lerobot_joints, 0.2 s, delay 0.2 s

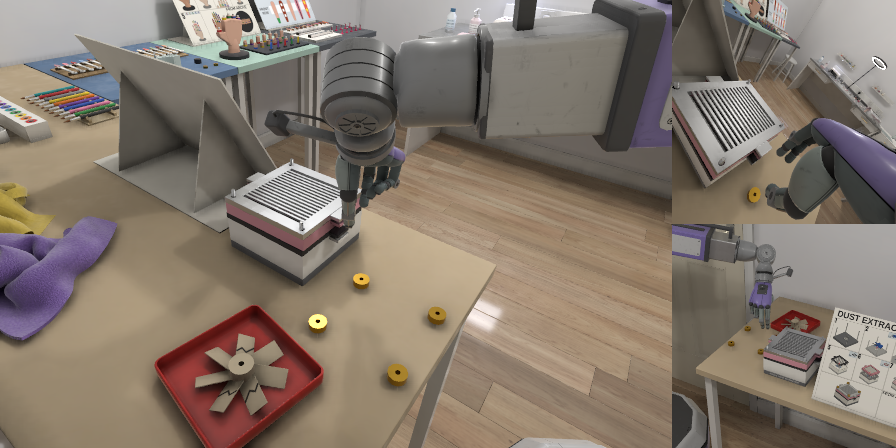R joints -20 80 70 -37 -84 100, 607 84 901, 1 0 -100, 27 -96 0, 38, tips 15 20 122, 24 74 123, 6 74 123, -9 31 78, -18 32 71. Torso joints 695. Base. Camera 391 517 1216, 40 -71 -58, -85 -52 5
{"j1.pos": -20.0, "j2.pos": 80.3, "j3.pos": 70.2, "j4.pos": -37.1, "j5.pos": -84.2, "j6.pos": 99.8, "grip.pos": 41, "thumb_x.pos": 15.0, "thumb_y.pos": 20.4, "thumb_z.pos": 121.9, "index_x.pos": 23.9, "index_y.pos": 73.8, "index_z.pos": 123.0, "middle_x.pos": 6.4, "middle_y.pos": 73.8, "middle_z.pos": 122.8, "ring_x.pos": -8.6, "ring_y.pos": 31.2, "ring_z.pos": 78.4, "little_x.pos": -18.2, "little_y.pos": 32.1, "little_z.pos": 70.6, "t1.pos": 694.6, "forward.pos": 0.0, "left.pos": 0.0, "turn_left.pos": 0.0}

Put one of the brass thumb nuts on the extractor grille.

{"j1.pos": -20.2, "j2.pos": 73.1, "j3.pos": 84.5, "j4.pos": -36.2, "j5.pos": -83.8, "j6.pos": 110.1, "grip.pos": 41, "thumb_x.pos": 14.9, "thumb_y.pos": 20.8, "thumb_z.pos": 121.9, "index_x.pos": 24.0, "index_y.pos": 74.1, "index_z.pos": 123.0, "middle_x.pos": 6.3, "middle_y.pos": 74.3, "middle_z.pos": 122.1, "ring_x.pos": -8.8, "ring_y.pos": 31.5, "ring_z.pos": 77.5, "little_x.pos": -17.4, "little_y.pos": 32.3, "little_z.pos": 70.8, "t1.pos": 694.6, "forward.pos": 0.0, "left.pos": 0.0, "turn_left.pos": 0.0}
